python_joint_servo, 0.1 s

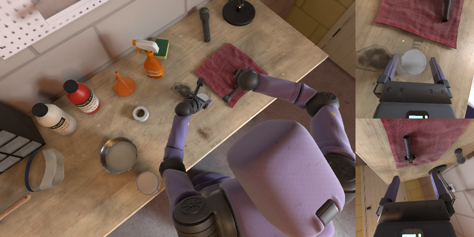R joints 68 38 -78 93 -145 86 -70, 460 -181 139, 49 -31 -82, 75 63 21, 68. L joints 35 10 -37 68 -130 47 -33, 460 -15 52, 45 -59 -67, -80 -61 0, 68. Torso joints 505. Camera 94 168 895, 34 -6 -94, -28 -96 -4
right.servo_j([1.182, 0.660, -1.367, 1.625, -2.523, 1.493, -1.227])
right.gripper.move(0.068)
left.servo_j([0.608, 0.177, -0.651, 1.189, -2.265, 0.826, -0.572])
left.gripper.move(0.068)
torso.move(0.505)

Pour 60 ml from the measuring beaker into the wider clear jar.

right.servo_j([1.184, 0.658, -1.366, 1.623, -2.522, 1.494, -1.228])
left.servo_j([0.608, 0.177, -0.651, 1.190, -2.266, 0.827, -0.571])
